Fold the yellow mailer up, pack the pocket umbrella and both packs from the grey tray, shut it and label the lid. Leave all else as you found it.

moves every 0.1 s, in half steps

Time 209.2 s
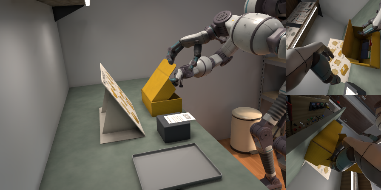C519 R518594576402496480520500402010t521542654i530571655m506572654e648585689 L539553509454583468582525448080t521492654i530393655m506392655e637535412

Ri500495500m500496500 L449462555522470486500e407494572
Ri500495500m500496500 L447474559522468486500e410496580
Ri500496500m500496501 L447486562522468486500e418502584
Rt500503499i500499499m500501500 L448494563522470486500e425508586
Rt501512497i499494498m500498499 L451502564522470486500e432510586
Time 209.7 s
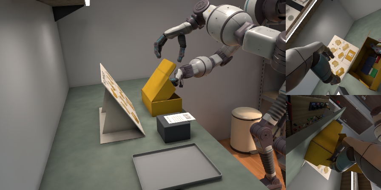C519 R517594576402496480520500402005t521541653i530565655m506567655e648585689 L527548524474594476595520476080t521492654i530392655m506392655e615535431

Rt503524493i499487495m500494497 L451504564522470486500
Rt504533487i499481491m500490495 L452504565522470486500
Rt504533486i499478489m500491495 L453508564522470486500
Ri499477489 L456512564522470486500
L458512566520470487500e461502583
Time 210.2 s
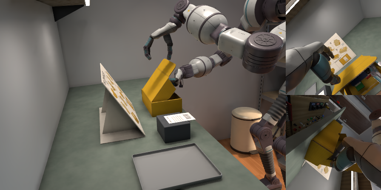C519 R517594576402496480520500402000t521546653i530563654m505564653e648585689 L516550541493599490600508505080t521492654i530392655m506392655e601539454

L463516569517474489500e462478568
L469516567514480492500e467472556
L480518556509490495500e479486544
L486514541504496499500
L494508522
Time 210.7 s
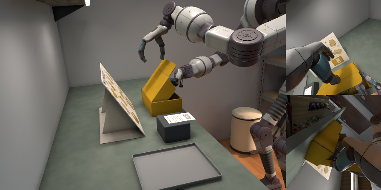C519 R517594576402496480520500402000t521546653i530563654m505564653e648585689 L509553555501600500598499520080t521492654i530392655m506392655e594535468

hold
L500500500
L499500498
hold
L504504502
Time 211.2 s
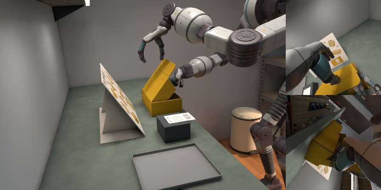C519 R518594576402496480520500402000t521546653i530563654m505564653e648585689 L509554557500600500598500521080t521492654i530392655m506392655e594535469

L515510503
L522518506500502500500
L524518504
L525522503
L529524505
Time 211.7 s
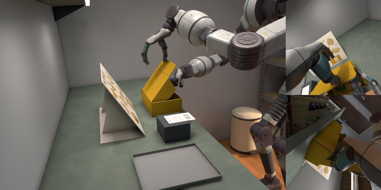C519 R518594576402496480520500402000t521546653i530563654m505564653e648585689 L513557558500600500598500520079t521492654i530392655m506392655e596539468

L531528507
L532530508
L531536507
L526542505e511520491
L518548504t500501499
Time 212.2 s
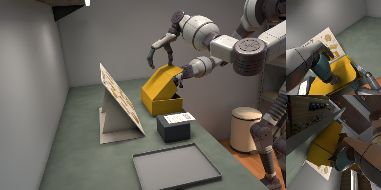C519 R518594576402496479521500402000t521546653i530563654m505564652e648585689 L521565560500600501598500520079t522491654i530392655m506392655e598544466

L510552503t499501499
Rt503532486i498477488m501493497 L503556500
L496554498
L488550497t499502500
L480544498e506512498
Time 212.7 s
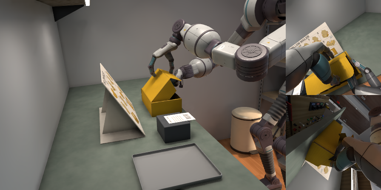C519 R518594576402496480520500402000t521546653i531563654m505564653e648585689 L521575560501600500598499520079t521492653i530392655m506392655e601550466

L488524497
L506492501t500501501
L517458502
L517434502t500499501
L508442501
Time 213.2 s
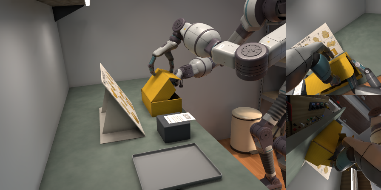C519 R518593576402496480520500402000t521546653i531563654m506564653e648585689 L522572560500600500598500520081t521493653i530392655m506392655e600548465

L503468500t501499500
Lt501499500
hold
hold
Rt502525491i498482492m501495498 Lt500499500
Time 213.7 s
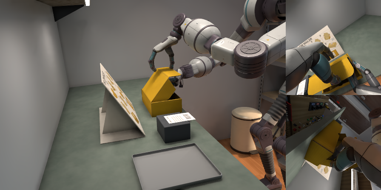C519 R518594576402496480520500402000t521546653i531562654m506564653e648585689 L522568560500600500598500520080t522493654i530392655m506392655e599546466

Rt500509497i499494497m500498499
Rt501500500i502500500m500500499
Rt502499500i505501500m500501500
hold
Rt500500499i501501500m500501500
Rt500498500i501503500m500503500
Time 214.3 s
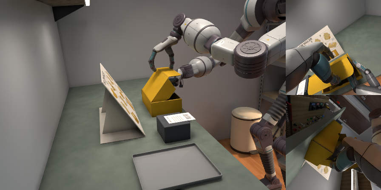C519 R518593576402496480520500402002t521543653i531565654m506566653e648585689 L522568560500600500598500520079t521492654i530392655m506392655e599546466

Rt500494500i500510500m500509500
Rt500493500i499512500m500510501 Lt500499499
Rt500496500i499509500
Rt501500500
Rt500502500i499501500
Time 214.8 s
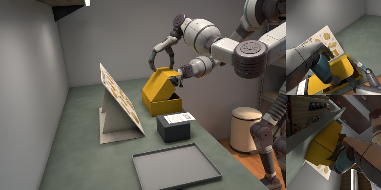C519 R518594576402496480520500402019t521537653i531577654m506576654e648585689 L522568560500600500598500520078t521491653i530392655m506392655e599546466

R506502501
R538502506 Lt500500501
R571504516t500498500i500503500m500504500
R573498535t500494500i500506500m500507500 Lt500500501
R549490550500500500500t500491500i500509500m500510500
